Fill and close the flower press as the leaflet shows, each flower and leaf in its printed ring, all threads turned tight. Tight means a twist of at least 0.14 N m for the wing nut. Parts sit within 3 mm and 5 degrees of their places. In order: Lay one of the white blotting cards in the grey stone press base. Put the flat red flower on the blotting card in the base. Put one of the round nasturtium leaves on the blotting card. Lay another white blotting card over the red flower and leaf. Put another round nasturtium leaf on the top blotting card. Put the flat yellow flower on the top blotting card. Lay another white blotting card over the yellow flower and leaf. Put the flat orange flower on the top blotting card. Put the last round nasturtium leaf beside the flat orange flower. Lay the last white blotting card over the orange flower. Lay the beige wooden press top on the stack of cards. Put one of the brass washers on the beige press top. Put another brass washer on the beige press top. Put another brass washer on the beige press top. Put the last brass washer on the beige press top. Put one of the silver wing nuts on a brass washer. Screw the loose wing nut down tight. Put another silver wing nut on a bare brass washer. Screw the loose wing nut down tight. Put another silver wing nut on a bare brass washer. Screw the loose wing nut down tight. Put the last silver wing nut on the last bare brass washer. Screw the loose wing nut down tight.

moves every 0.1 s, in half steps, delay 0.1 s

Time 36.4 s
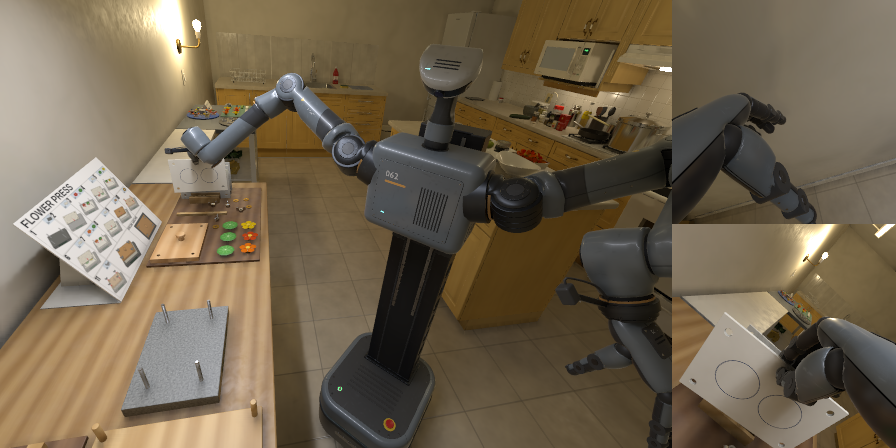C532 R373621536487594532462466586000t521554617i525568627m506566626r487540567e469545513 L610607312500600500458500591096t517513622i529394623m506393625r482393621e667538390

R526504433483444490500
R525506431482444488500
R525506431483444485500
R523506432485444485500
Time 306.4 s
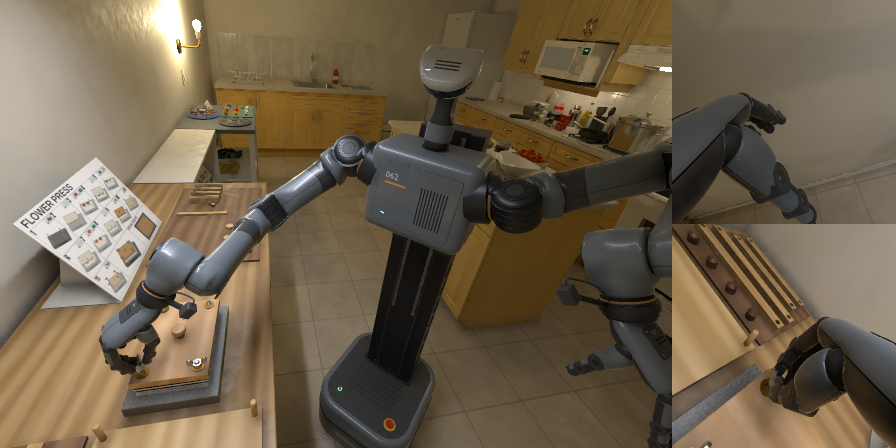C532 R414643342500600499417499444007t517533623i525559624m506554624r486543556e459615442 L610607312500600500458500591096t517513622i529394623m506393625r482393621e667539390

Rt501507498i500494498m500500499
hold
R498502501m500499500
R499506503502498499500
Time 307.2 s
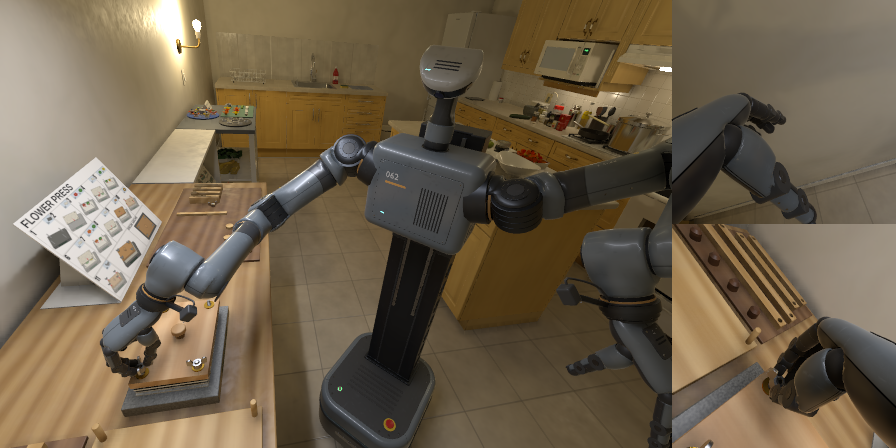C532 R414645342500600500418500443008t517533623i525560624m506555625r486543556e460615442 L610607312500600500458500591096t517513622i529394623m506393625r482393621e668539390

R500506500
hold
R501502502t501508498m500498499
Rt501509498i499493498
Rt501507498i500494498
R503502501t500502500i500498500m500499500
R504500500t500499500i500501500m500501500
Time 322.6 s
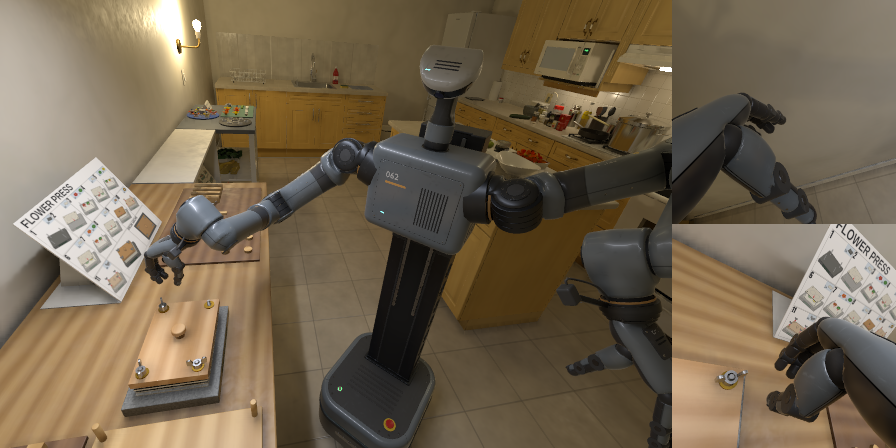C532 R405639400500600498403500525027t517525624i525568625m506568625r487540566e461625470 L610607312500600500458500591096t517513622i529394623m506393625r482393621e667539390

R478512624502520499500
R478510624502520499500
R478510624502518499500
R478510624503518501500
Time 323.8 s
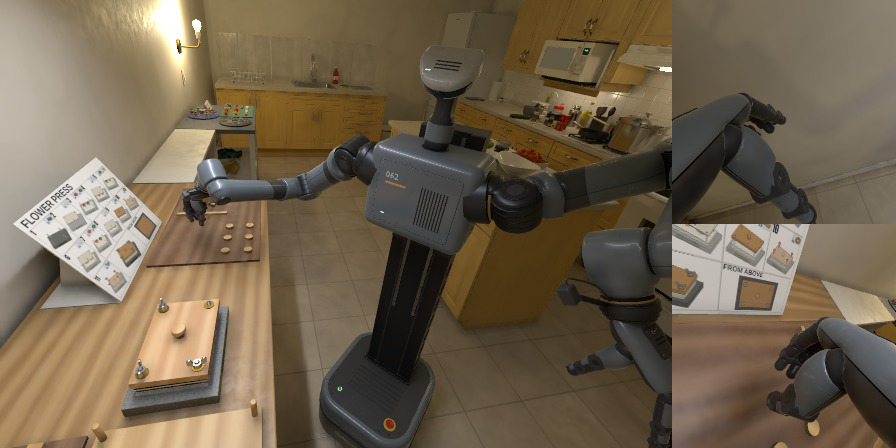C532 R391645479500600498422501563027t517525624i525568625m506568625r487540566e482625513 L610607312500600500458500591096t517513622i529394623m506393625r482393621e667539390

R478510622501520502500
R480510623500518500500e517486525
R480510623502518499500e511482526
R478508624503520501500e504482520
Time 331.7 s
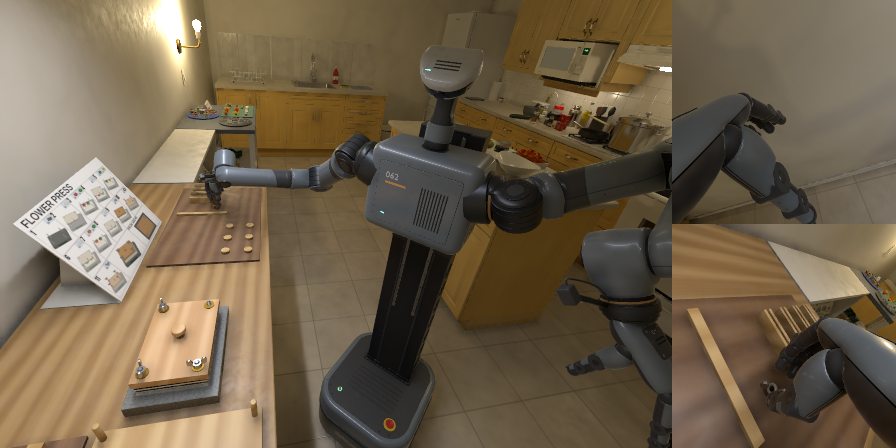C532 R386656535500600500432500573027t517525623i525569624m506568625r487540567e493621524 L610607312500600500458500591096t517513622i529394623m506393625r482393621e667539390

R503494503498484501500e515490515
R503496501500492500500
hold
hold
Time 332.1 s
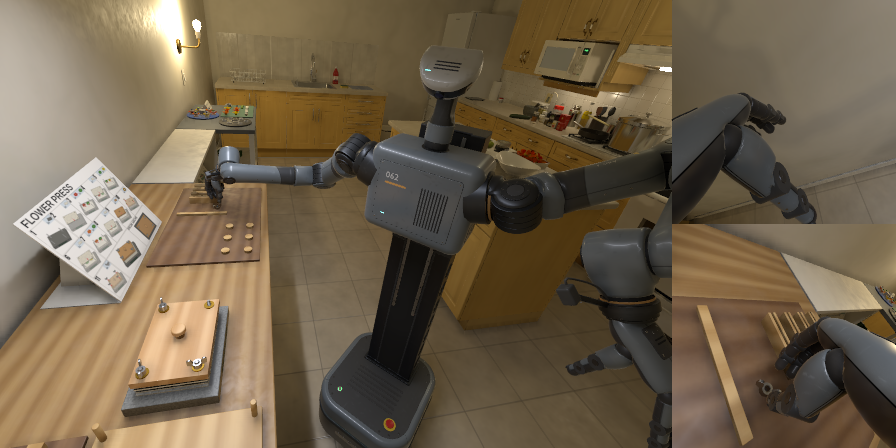C532 R387655535499600500424500565027t517525623i525569624m506568625r487540567e496619527 L610607312500600500458500591096t517513622i529394623m506393625r482393621e667540390

hold
R500502500500510500500
R498502501500520500500
R498500501500532500500
R498500501500540500500
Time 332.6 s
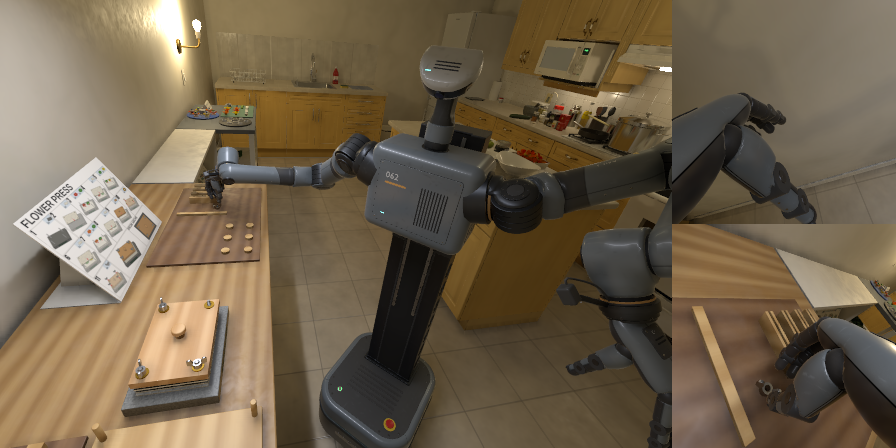C532 R387655536499600500429500571027t517525623i525569624m506568625r487540567e495620526 L610607312500600500458500591096t517513622i529394623m506393625r482393621e667540390

R499500503500542500500
R499500503500540500500
R500500500500532500500
R500500500502522499500
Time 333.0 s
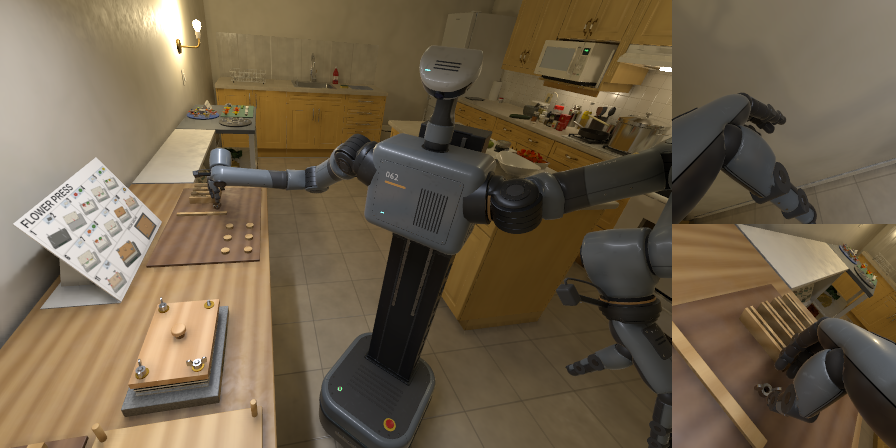C532 R386655536499600499453500588027t517525623i525569624m506568625r487540567e489622521 L610607312500600500458500591096t517513622i529394623m506393625r482393621e667540390

R500500500502512499500
hold
hold
R500500500500488500500
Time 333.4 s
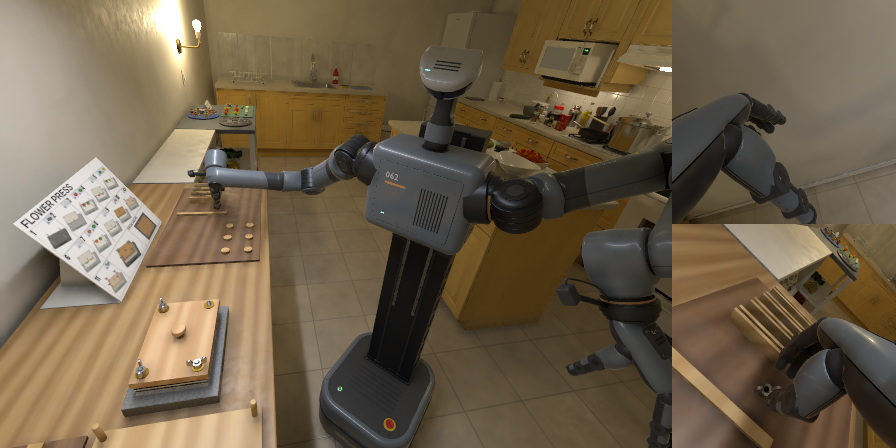C532 R386655536499600500463500593027t517525623i525569624m506568625r487540567e486622519 L610607312500600500458500591096t517513622i529394623m506393625r482393621e668540390

R501500502500476500500
R503500501500464500500e530492524
R503498501500456500500
R503498501498454501500
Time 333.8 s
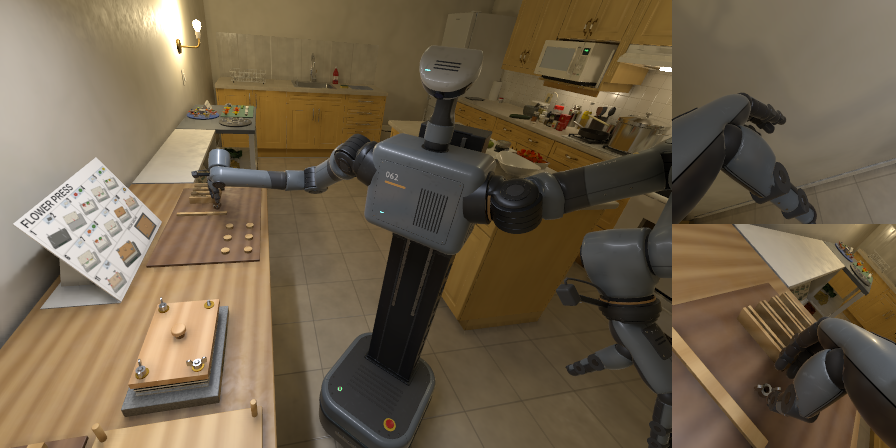C532 R386655536499600500449500586027t517525623i525569624m506568625r487540567e490622522 L610607312500600500458500591096t517513622i529394623m506393625r482393621e667539390

R503500501498456501500
R501500502500464500500
R500500500500476500500
R500500500500488500500
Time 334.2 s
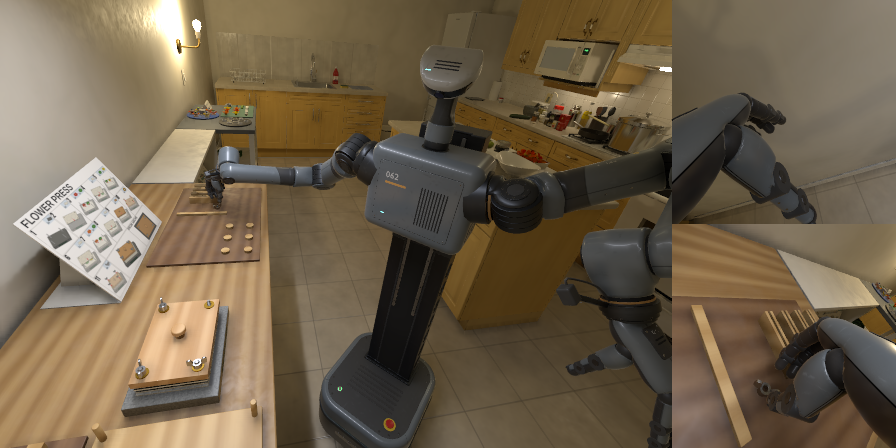C532 R387655536499600500425500566027t517525623i525569624m506568625r487540567e496620527 L610607312500600500458500591096t517513622i529394623m506393625r482393621e667539390

hold
hold
R499516498498500501500
R499532498
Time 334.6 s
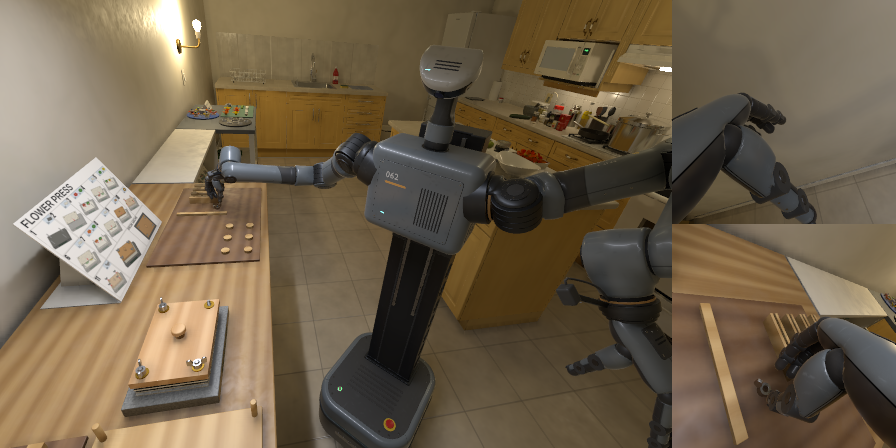C532 R387655536500600500421500561027t517525623i525569624m506568625r487540567e497619528 L610607312500600500458500591096t517513622i529394623m506393625r482393621e667539390

R500538500e506506498
R500534500
R501526502
R500520500
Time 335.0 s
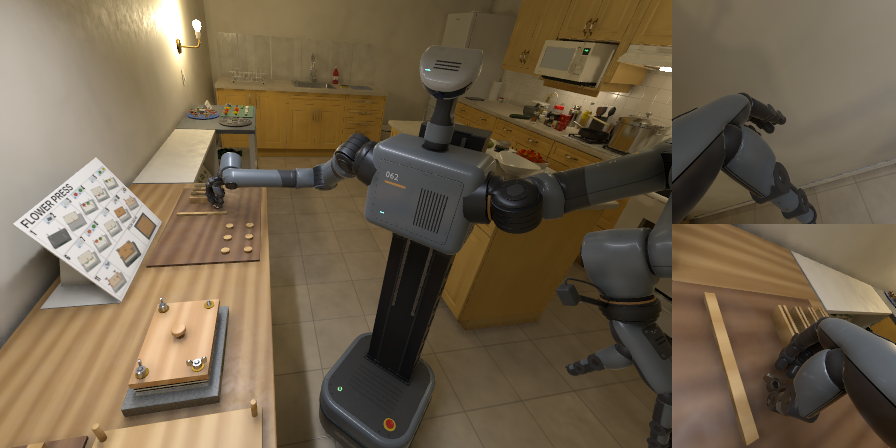C532 R386662536499600499421500561027t517525623i525569624m506568625r487540567e497621527 L610607312500600500458500591096t517513622i529394623m506393625r482393621e667539390

hold
R500502500
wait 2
Rt500505500i500496500m500495500
hold
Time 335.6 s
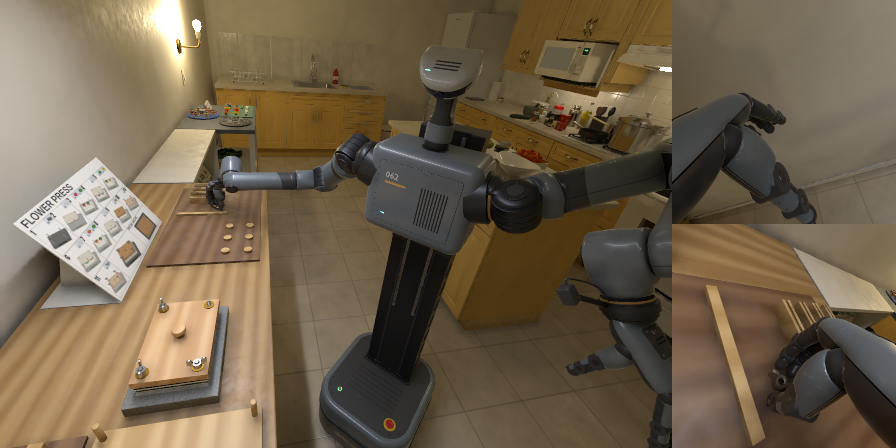C532 R386665536499600499421500561027t517525623i525569624m506568625r487540567e497622526 L610607312500600500458500591096t517513622i529394623m506393625r482393621e667539390

Ri500496500m500495500
Rt500504500i500496500m500495500
Rt500504500i500496500m500495500
Rt500504500i500496500m500495500
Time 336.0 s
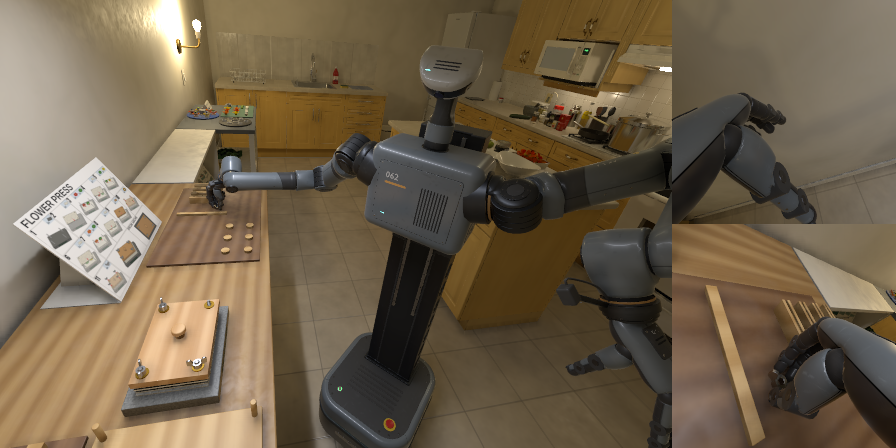C532 R386665536499600499421500561016t517530623i525564624m506562625r487540567e497622526 L610607312500600500458500591096t517513622i529394623m506393625r482393621e667539390

Rt500504500i500496500m500495500
Rt500500499i500499500m500499500
Rt501505498i500498499m500498498
Rt501509497i500497498m500497497r500500497
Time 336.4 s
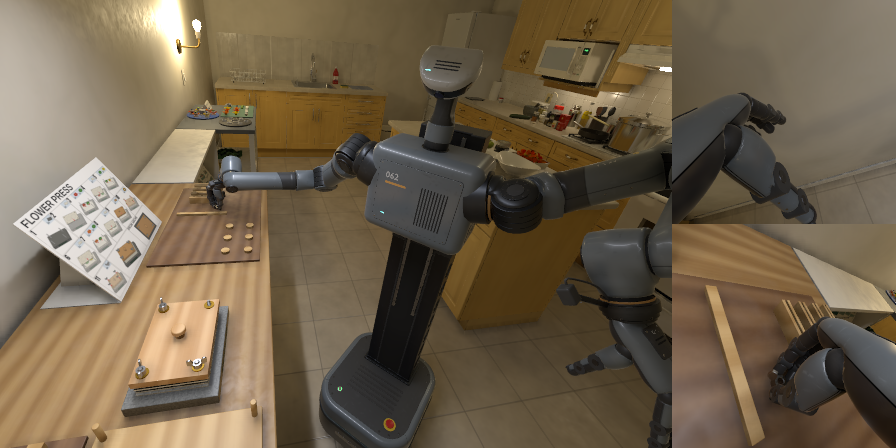C532 R386665536499600499421500561010t517532624i525561625m506558625r487540567e497622526 L610607312500600500458500591096t517513622i529394623m506393625r482393621e667539390

Rt501512496i500495498m500495497
Rt501511497r500500497
Rt501508498m500496499r500500497
Rt501506499i500496499m500497499r500500497
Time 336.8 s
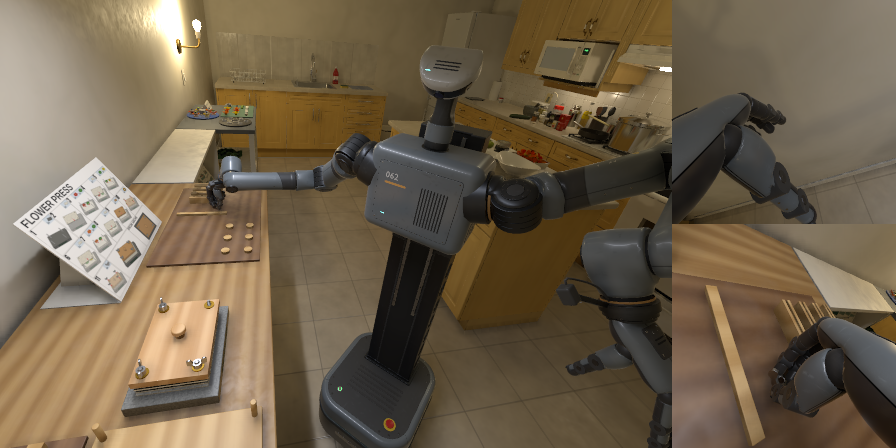C532 R386665536499600499421500561008t517534623i525561624m506558624r487540564e497622526 L610607312500600500458500591096t517513622i529394623m506393625r482393621e667539390

Rr500500497
Rr500500497
hold
R502486495500496500500r500501498
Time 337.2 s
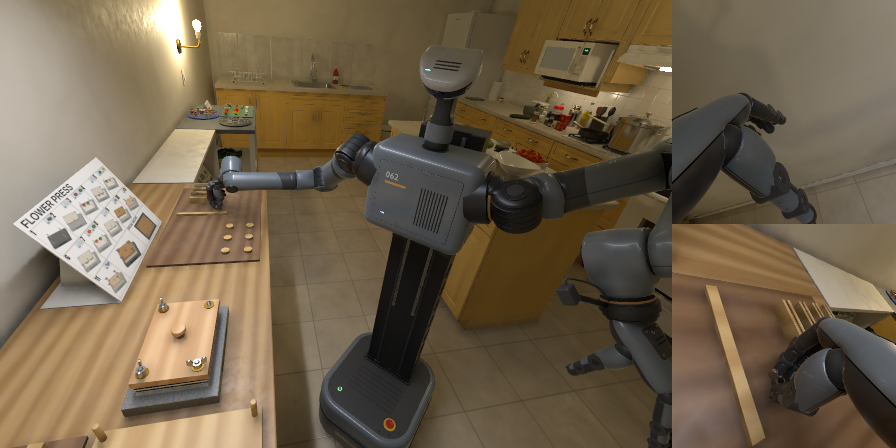C532 R386665536499600499421500561009t517534623i525561624m506558624r487541560e497622526 L610607312500600500458500591096t517513622i529394623m506393625r482393621e667539390

R503458486500492500500
R507446460500482500500
R515456418500464500500r500501499
R523470389500450500500
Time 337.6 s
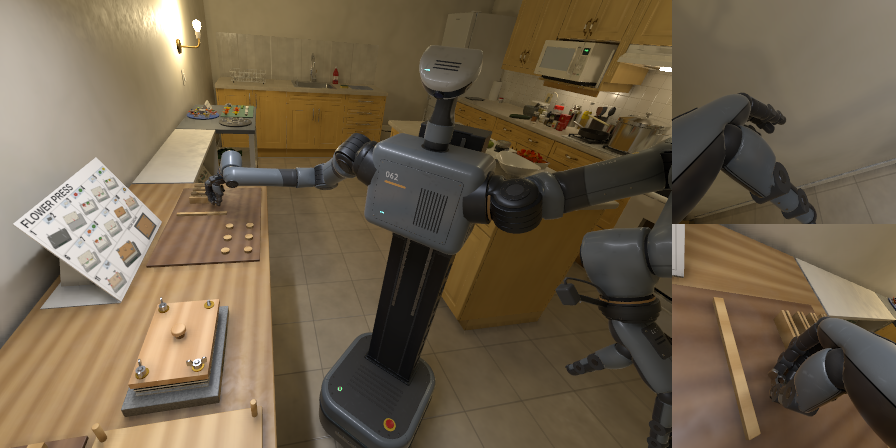C532 R387658532499600499417500556009t517534623i525561624m506558624r487541558e498620528 L610607312500600500458500591096t517513622i529394623m506393625r482393621e667539390

R524476377500446500500t500509498i500495499m500496499r500501499e519490514
R525480374499444498500t501510497e510486513
R525480374499444498500m500495498e499486509
R528480375497444499500t501511497i499493498m500494498
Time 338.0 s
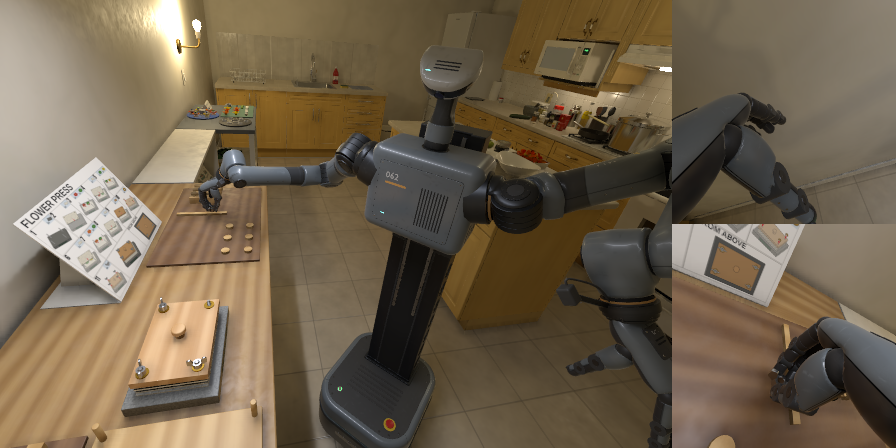C532 R392652507499600500402499521008t517534623i525561625m506558625r486543557e502618530 L610607312500600500458500591096t517513622i529394623m506393625r482393621e667539390

R530478375497444499500
R532478374500444500500
R532478376500444500500
R532480376497444499500
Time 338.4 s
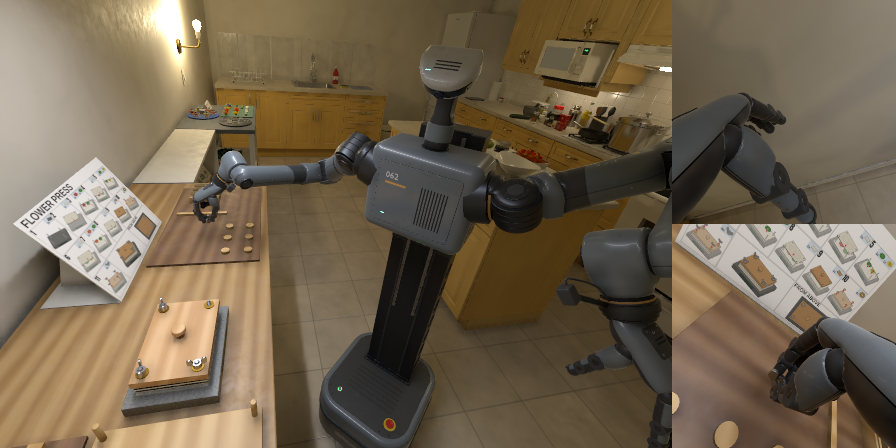C532 R399648481499600500402499480008t517534623i525560625m506557625r486543557e500616531 L610607312500600500458500591096t517513622i529394623m506393625r482393621e667539390

R535478377497444499500
R538478378499444498500e450480489
R539478377499446498500e443480483
R539478377498446501500e438480476
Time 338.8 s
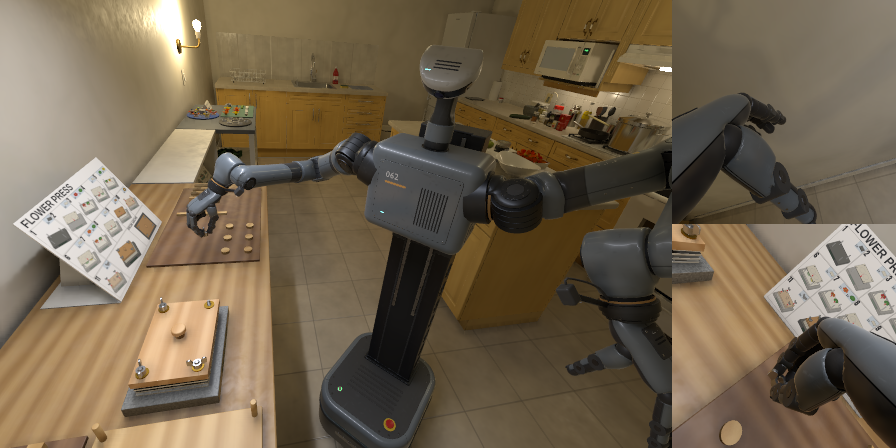C532 R406643454500600500418500442008t517534623i525560625m506557625r486543557e491613529 L610607312500600500458500591096t517513622i529394623m506393625r482393621e667539390

R540478379498446501500
R543478380497446499500
R545480379497446499500
R545480381498446501500
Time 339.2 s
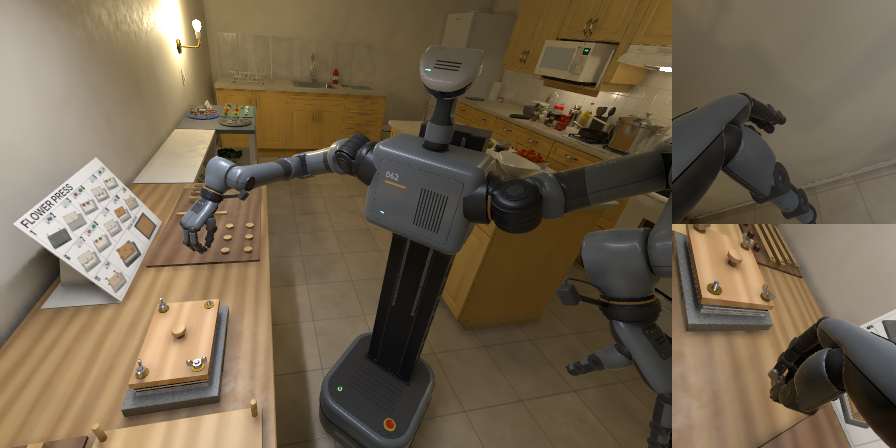C532 R415639429500600500447500415008t517534623i525560625m506557625r486543557e477608523 L610607312500600500458500591096t517513622i529394623m506393625r482393621e667539390

R545478381500446500500
R546478383499448498500
R547478385497450499500
R538492404498458501500
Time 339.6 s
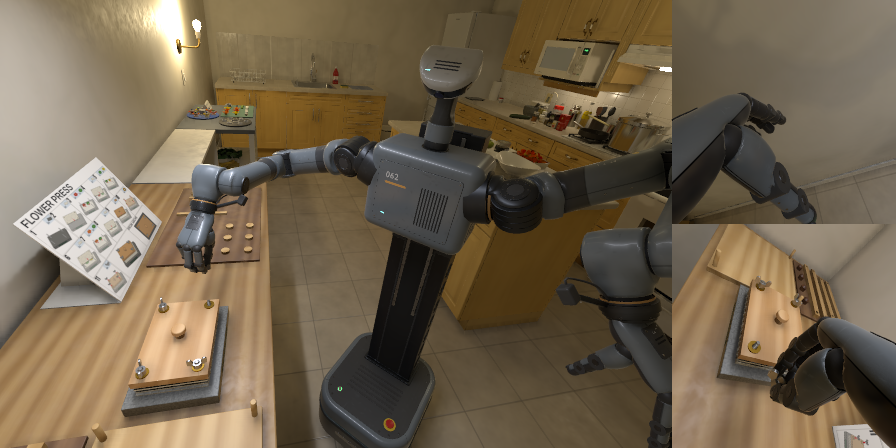C532 R425635404500600501484501401008t517534623i525560625m506557625r486543557e461603509 L610607312500600500458500591096t517513622i529394623m506393625r482393621e667539390

R524516438498472501500
R513526469497486499500
hold
R499502498t501509497i500494498m500495498
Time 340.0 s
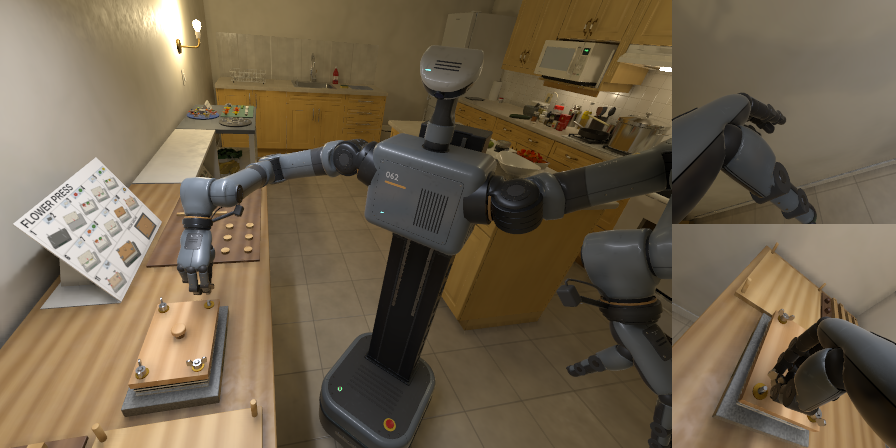C532 R431636389500600500507500400008t517534623i525560625m506557625r486543557e455604497 L610607312500600500458500591096t517513622i529394623m506393625r482393621e668539390

Rt501507498i500495499m500496498
hold
Rt501508498
hold
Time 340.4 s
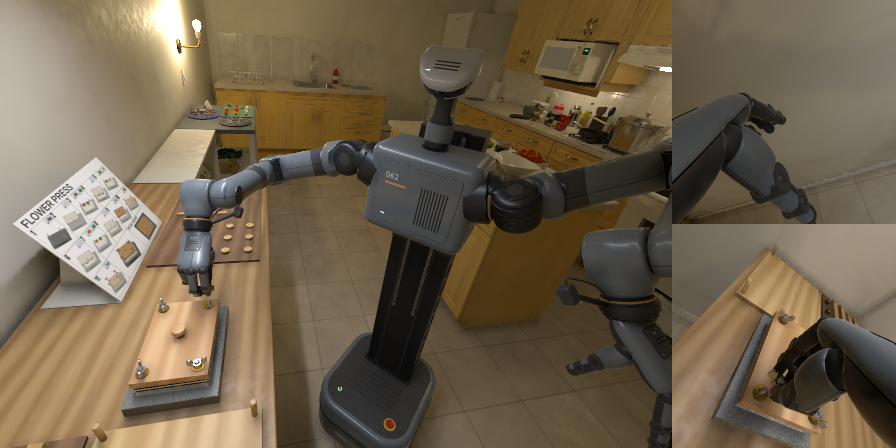C532 R431637389500600500507500400008t517534623i525560625m506557625r486543557e455604496 L610607312500600500458500591096t517513622i529394623m506393625r482393621e667539390

R501508502
R501522502
R501528502500498500500
R500526500
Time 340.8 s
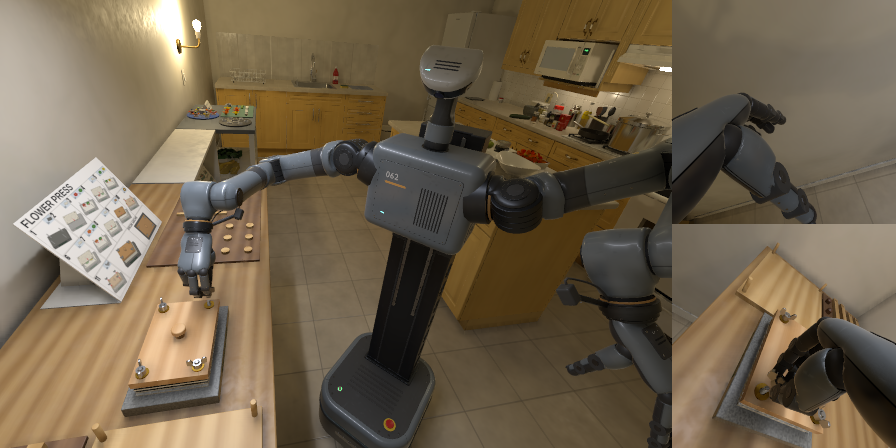C532 R431639389500600500507500400008t517533624i525560625m506557625r486543557e455605497 L610607312500600500458500591096t517513622i529394623m506393625r482393621e667539390

R500520500
hold
hold
hold
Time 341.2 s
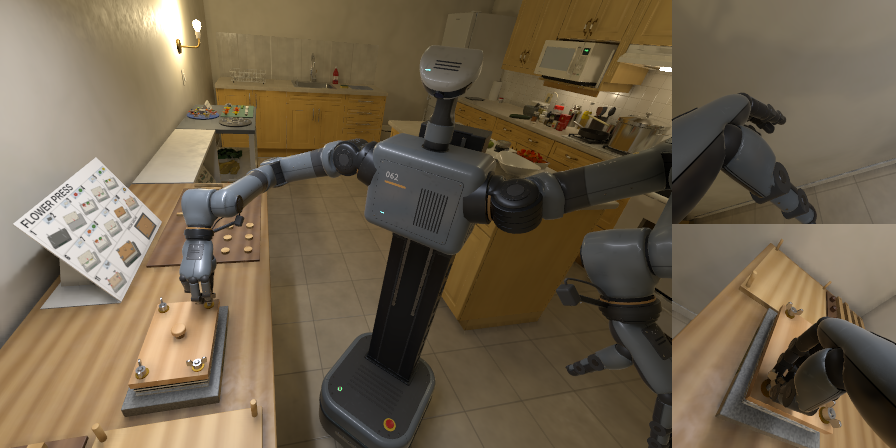C532 R431643389500600500508500400008t517533624i525560625m506557625r486543557e456606497 L610607312500600500458500591096t517513622i529394623m506393625r482393621e667539390

R500500500
R498504501
R498508501500502500500
R500510500
R502510499
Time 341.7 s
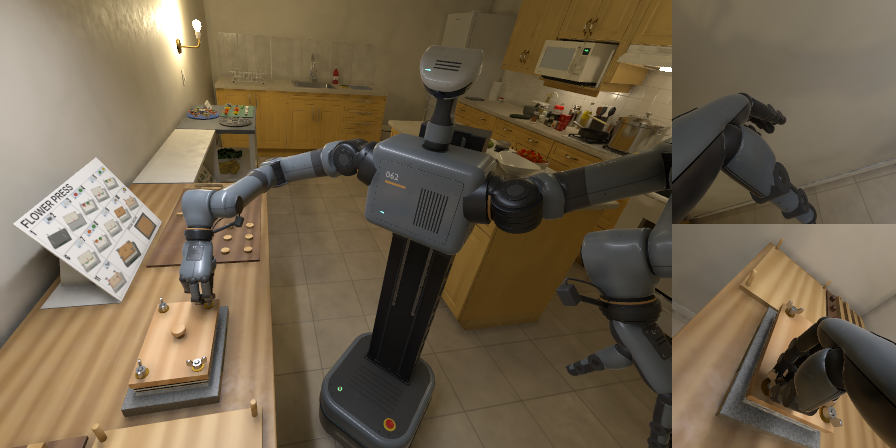C532 R431644389500600500507500400008t517533624i525560625m506557625r486543557e456607497 L610607312500600500458500591096t517513622i529394623m506393625r482393621e667539390

R500512500
R500508500
R500504500
hold
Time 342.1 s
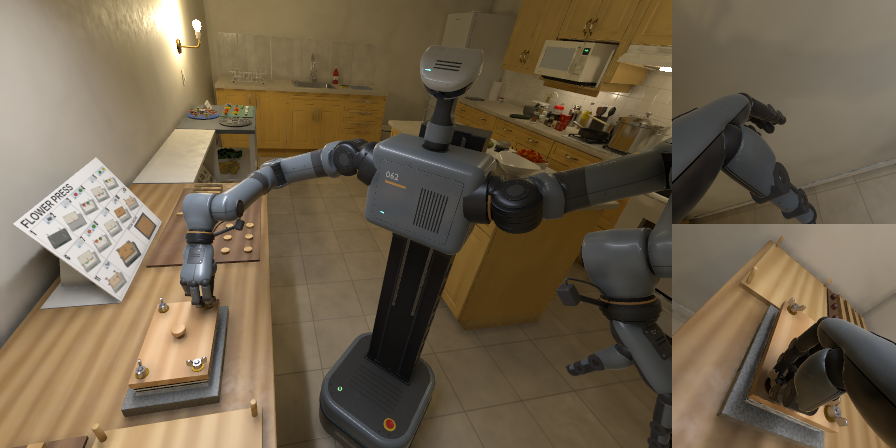C532 R431646389500600499507499400008t517534624i525560625m506557625r486543557e456607497 L610607312500600500458500591096t517513622i529394623m506393625r482393621e667539390

hold
Rt500504499i500498499m500499499
R501500502t500499500i500499500m500499500
Ri500501500m500501500
R501498502t500498500i500502500m500502500
Rt500498500i500502500m500502500
R502496499t500497500i500503500m500503500
R500494496t500492500i501507500m500510500r500499504
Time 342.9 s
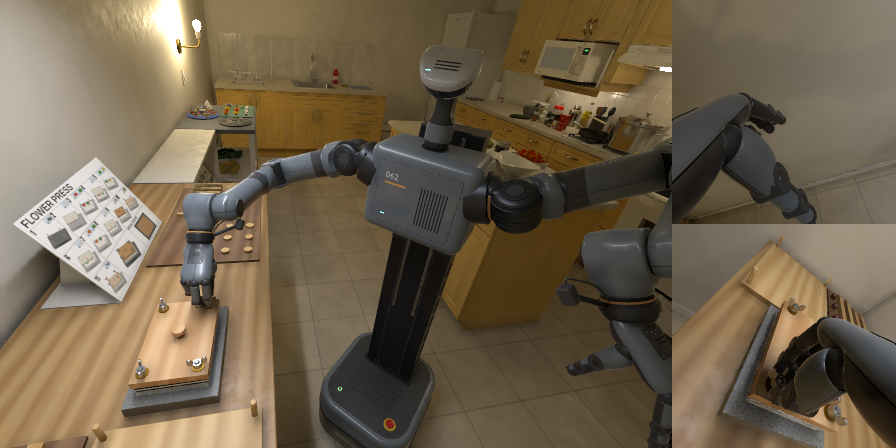C532 R431646389500600500507500400014t516531624i525563625m506560625r486543557e456607497 L610607312500600500458500591096t517513622i529394623m506393625r482393621e667539390

R502494490t500490500i501510500m500516499r500499505
R513496486500498500500i501507500m500510500r500499505
R525498483500496500500r500499505
R526498478t500499500m500499500r500499505
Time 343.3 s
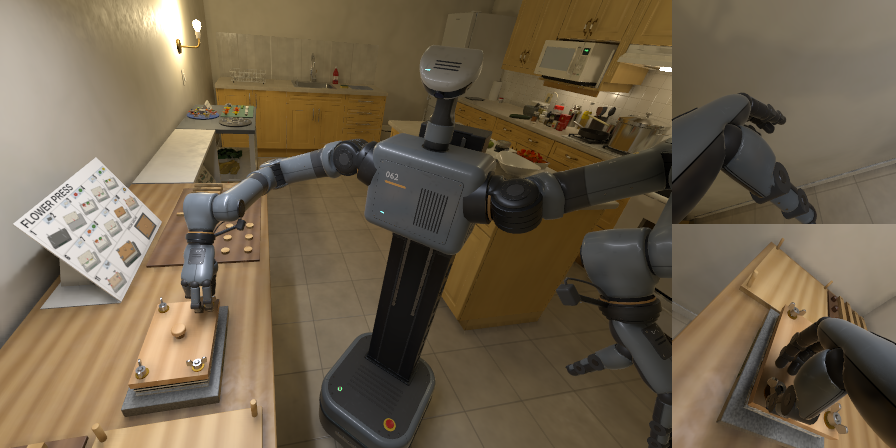C532 R433645387500600500508500400035t516521624i526572625m506574625r487541562e456607496 L610607312500600500458500591096t517513622i529394623m506393625r482393621e667539390

R519498473500496500500
R507500469
R495500467500496500500
R481500471t501504499
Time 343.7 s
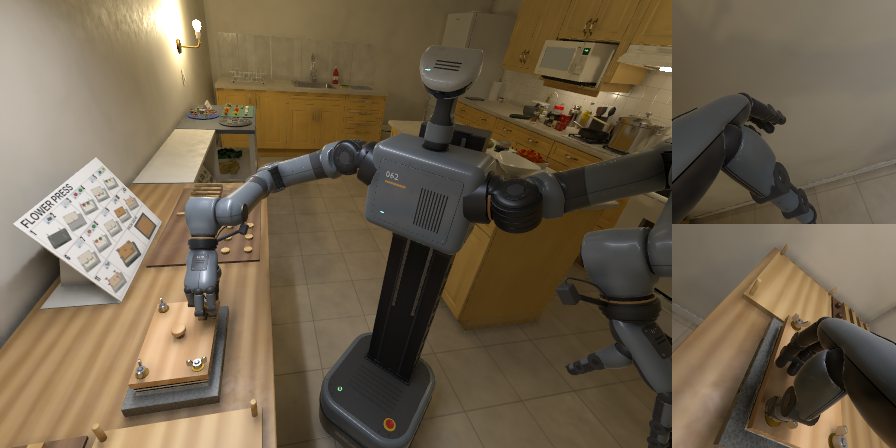C532 R436645381500600500510500401038t516518624i526573625m506573625r487541566e455609491 L610607312500600500458500591096t517513622i529394623m506393625r482393621e667539390

R472500479498496501500
R465500493498496501500t497505499
R464500507500496500500t497504500
R470500521500496500500t496502500
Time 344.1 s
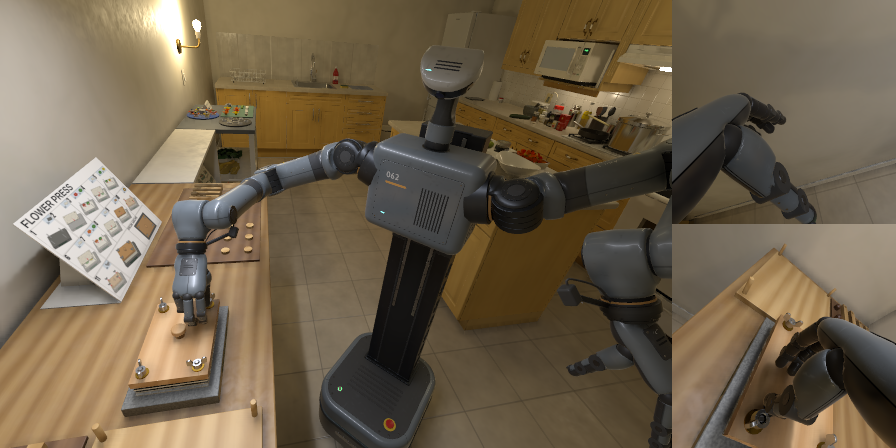C532 R431644378500600500513500401033t519523623i526573625m506573625r487541566e453609486 L610607312500600500458500591096t517513622i529394623m506393625r482393621e668539390

R478502531500496500500
R491504536500496500500t497497500
R507502536500496500500t498495500
R521500530500496500500t499494501
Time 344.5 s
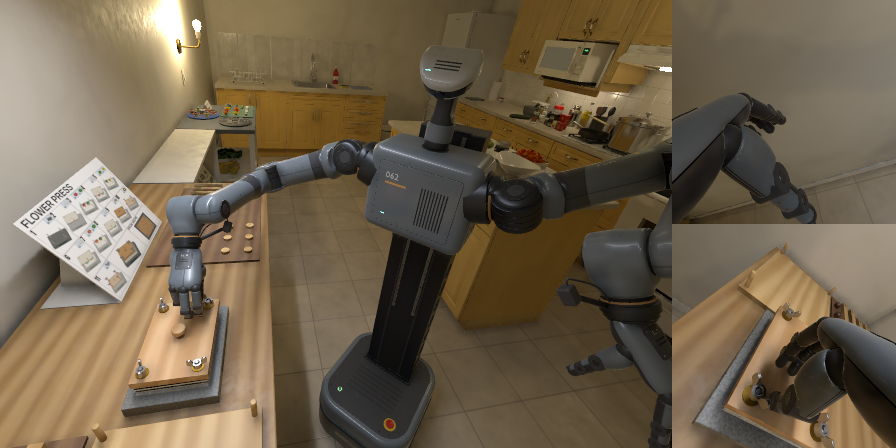C532 R428645384500600500516500401030t515526623i526573625m506573625r487541566e453608489 L610607312500600500458500591096t517513622i529394623m506393625r482393621e668539390

R530500520t501494501
R533500506500496500500
R534500492t503497500
R528500479500496500500t503499500
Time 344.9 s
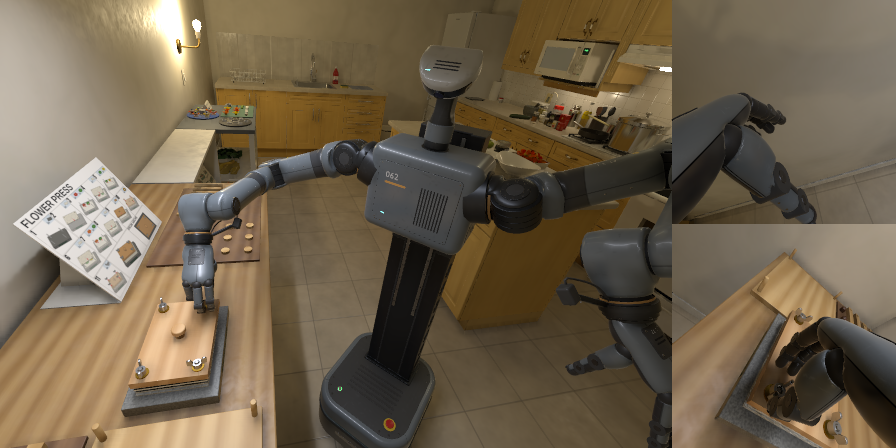C532 R434645387500600499518500402037t514519624i526573625m506573625r487541566e455607494 L610607312500600500458500591096t517513622i529394623m506393625r482393621e667539390

R521500472
R508500466500496500500t503502500
R495500467t502504500
R482500473500496500500t502506500
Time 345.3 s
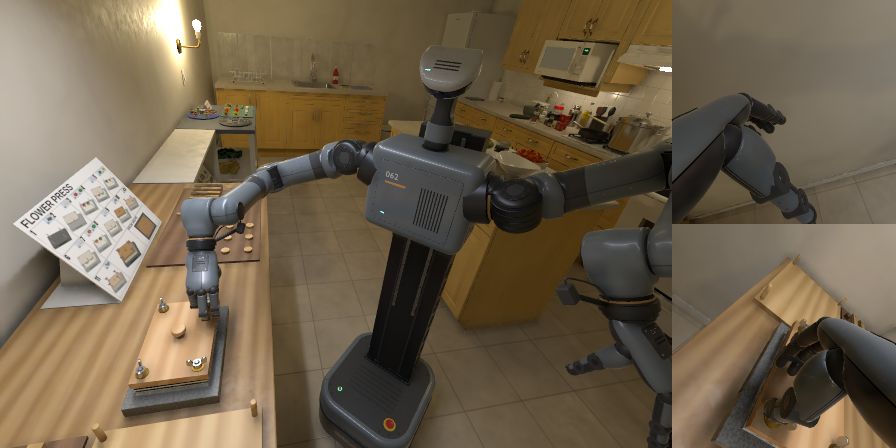C532 R437645381500600500521500402040t517516624i526573625m506573625r487541566e454608490 L610607312500600500458500591096t517513622i529394623m506393625r482393621e667539390

R473500481t500507500
R465500493498496501500t497507499
R463502505t496505499
R469502519500496500500t495503499
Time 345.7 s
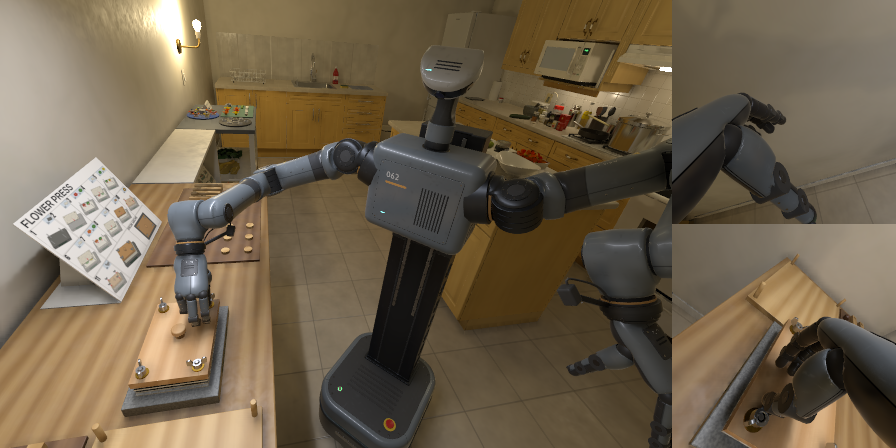C532 R432645378500600499523499403033t521523623i526573625m506573625r487541566e453609485 L610607312500600500458500591096t517513622i529394623m506393625r482393621e668539390

R478502531500496500500t495499500
R491502536500496500500t496497501
R505502537500496500500t497495501
R518500532500496500500t499494501
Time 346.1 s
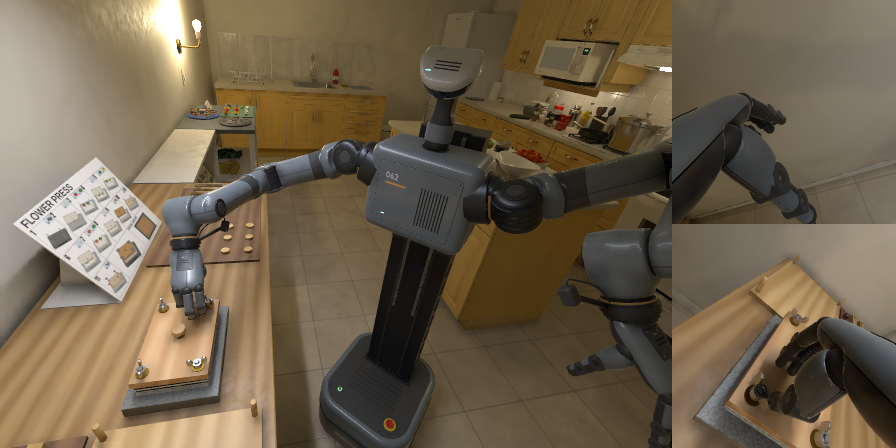C532 R429645383500600499526499403030t515526623i526573625m506573625r487541566e453608487 L610607312500600500458500591096t517513622i529394623m506393625r482393621e668539390

R528500521500496500500t500494501
R535500505500496500500t502495500
R534500494
R529500481502496499500t503499500
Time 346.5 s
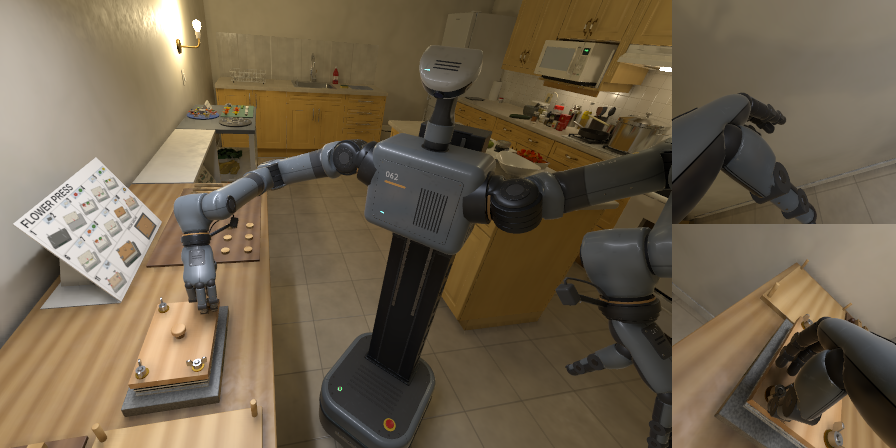C532 R434645387500600499529499404037t514519624i526573625m506573625r487541566e455607493 L610607312500600500458500591096t517513622i529394623m506393625r482393621e667539390

R521500472t504501500
R508500466500496500500t504503500
R495500467
R482500473498496501500t501506500
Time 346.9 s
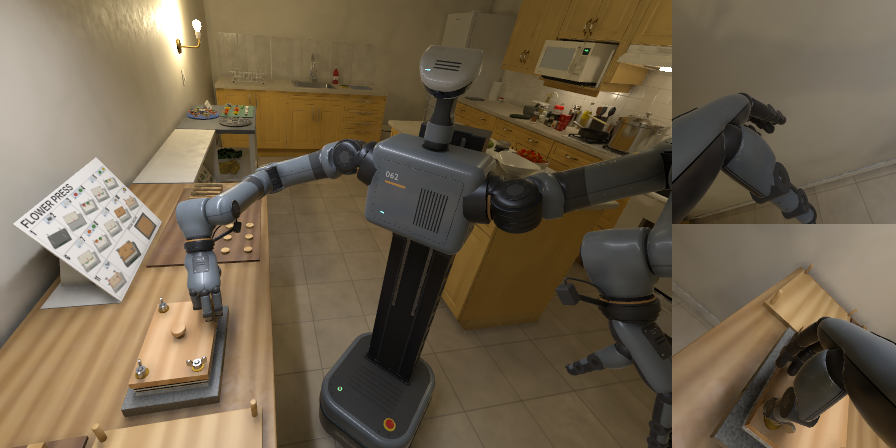C532 R437645381500600500531500405040t518516624i526573625m506573625r487541566e454608489 L610607312500600500458500591096t517513622i529394623m506393625r482393621e667539390

R473500481t499507500
R465500493500496500500t496507499
R463500505500496500500t496505499
R467502518500496500500t495502499
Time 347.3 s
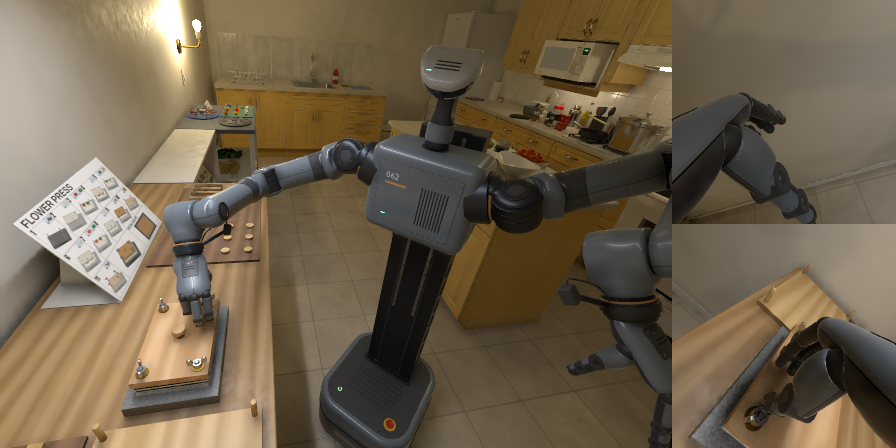C532 R433645378501600500534500406032t521524623i526573625m506573625r487541566e452609483 L610607312500600500458500591096t517513622i529394623m506393625r482393621e668539390

R478502531500496500500t495499500
R492502538501496502500t496496500
R505500537t498494501
R518500532500496500500t499493501
